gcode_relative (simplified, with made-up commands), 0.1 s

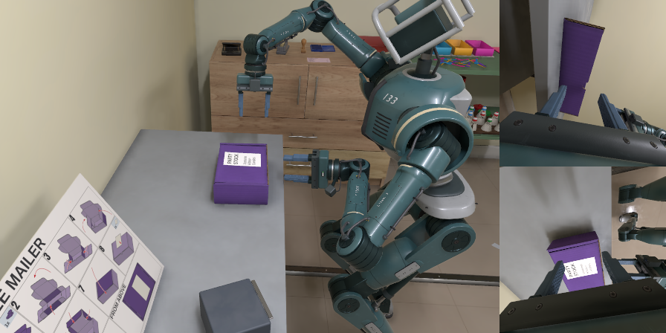R 492 -95 177, 1 17 -99, -100 -1 -1, 69. L 383 52 64, 98 -19 -9, 9 -1 100, 60. Base. Camera 482 1110 739, 1 -84 -54, -100 -2 1

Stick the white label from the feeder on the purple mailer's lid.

M2
